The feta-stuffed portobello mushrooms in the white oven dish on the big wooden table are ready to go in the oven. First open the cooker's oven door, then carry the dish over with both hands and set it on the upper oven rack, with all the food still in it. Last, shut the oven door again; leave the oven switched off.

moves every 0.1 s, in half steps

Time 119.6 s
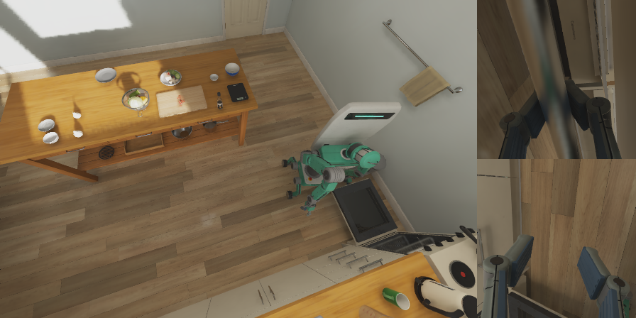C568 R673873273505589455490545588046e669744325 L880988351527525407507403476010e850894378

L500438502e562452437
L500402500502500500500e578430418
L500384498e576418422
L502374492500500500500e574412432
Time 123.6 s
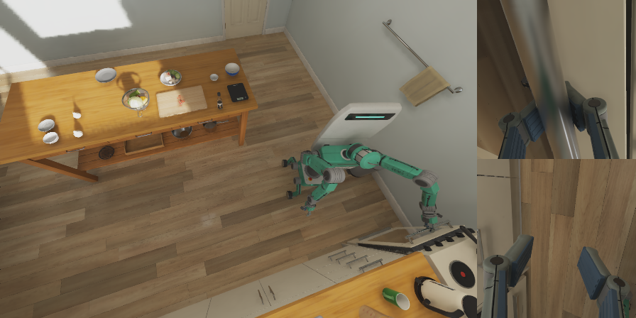C568 R673873273505589455490545589046e669744325 L914841232525542413512409460001e851763325

L513476468
L511478478
L506480491
hold
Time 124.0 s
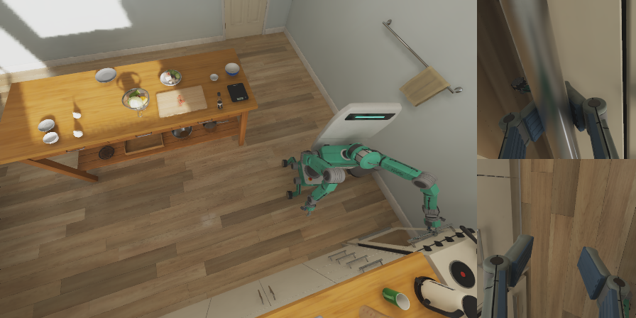C568 R673873273505589455490545589046e669744325 L916841227525541413512409460001e852767323

L503482505
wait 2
L502490502500500500540
L502490502500500500540
L501490504500500500540
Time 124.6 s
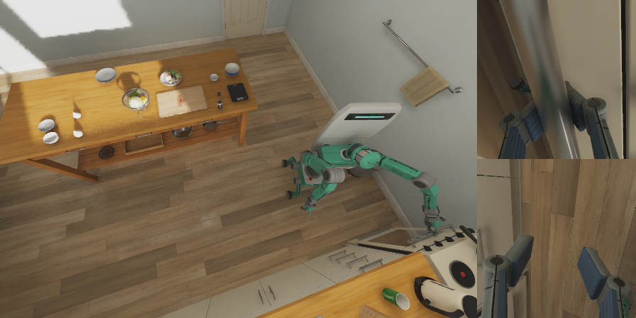C568 R673873273505589455490545589046e669744325 L916840227525541412512409461003e853768323

L501490504500500500540
L498496500500500500525
hold
L493490513
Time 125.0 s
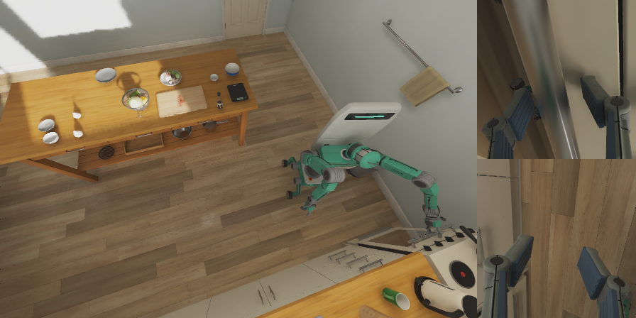C568 R673873273505589455490545588046e669744325 L916840227525541412512409461050e853768324

L486478536
L481466559
L477460573
L475460579
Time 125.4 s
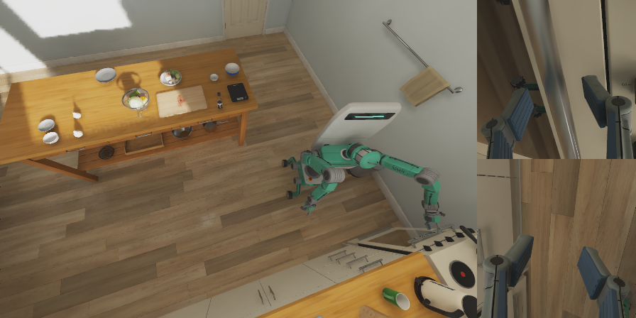C568 R673873273505589455490545589046e669744325 L913835238526541412512409461050e850758329

L476462577
L477464569
L480470557
L486478540
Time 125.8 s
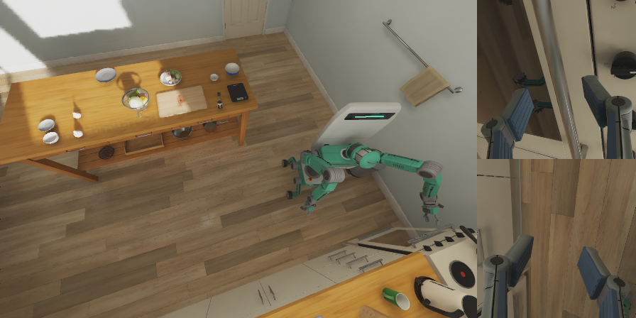C568 R673873273505589455490545588046e669744325 L909828252526541412512409461050e845747337

L494488519
hold
hold
hold
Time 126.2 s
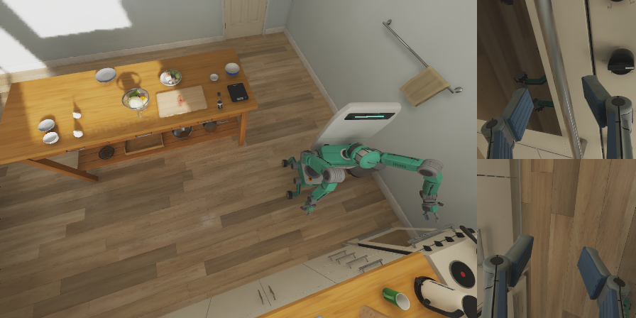C568 R673873273505589455490545588046e669744325 L908827255526541412512409461050e845746339

L498496502
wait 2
L496496501
hold
L498496502
hold
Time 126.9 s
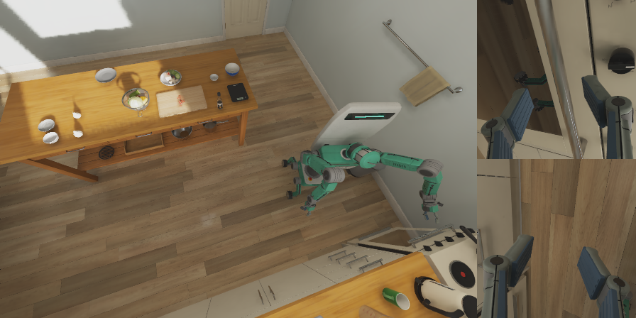C568 R673873273505589455490545588046e669744325 L908827254525541412512409461050e844746339

hold
hold
hold
hold
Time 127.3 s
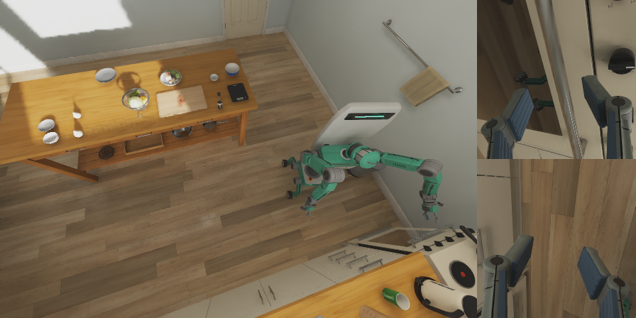C568 R673873273505589455490545588046e669744325 L908827254525541412512409461050e844746339

hold
hold
hold
hold
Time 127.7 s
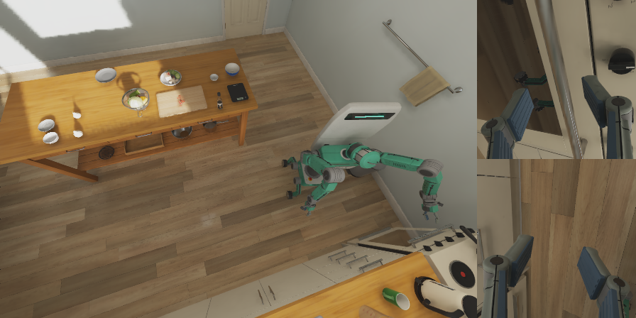C568 R673873273505589455490545588046e669744325 L908827254525541412512409461050e844746339

done
